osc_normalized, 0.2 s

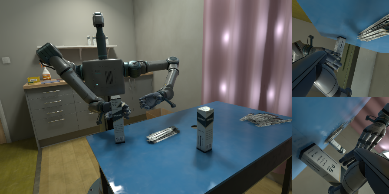R 543 72 110, 100 4 2, -4 100 -3, 70, tips 15 5 122, 21 90 123, 4 90 123, -13 91 120, -28 90 104. L 502 237 153, 91 -20 37, 0 88 47, 64, tips 15 -8 122, 21 -87 123, 4 -87 123, -12 -88 120, -27 -88 105. Camera 1237 88 357, -96 16 -23, 18 98 -6

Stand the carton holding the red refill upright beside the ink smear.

[-0.177, -0.009, 0.068, 0.000, 0.000, 0.000, -0.55, 0.000, 0.000, 0.000, 0.000, 0.000, 0.000, 0.000, 0.000, 0.000, 0.000, 0.000, 0.000, 0.000, 0.000, 0.000, 0.000, 0.000, 0.000, 0.000, 0.000, 0.000, -0.38, 0.000, 0.000, 0.000, 0.000, 0.000, 0.000, 0.000, 0.000, 0.000, 0.000, 0.000, 0.000, 0.000, 0.000, 0.000]
